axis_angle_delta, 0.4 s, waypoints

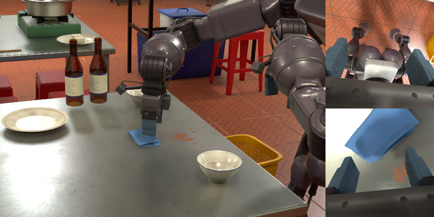R 772 -153 671, -1 -5 -100, -54 -84 5, 76. L 490 64 801, 0 0 -100, 0 -100 0, 94. Camera 1310 1191 1273, -36 -86 -36, -93 38 3

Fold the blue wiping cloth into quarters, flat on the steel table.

right position: -0.2 -0.5 -3.6; rotation: -0.03 0.05 1.00 25.2
left position: 0.0 0.0 0.0
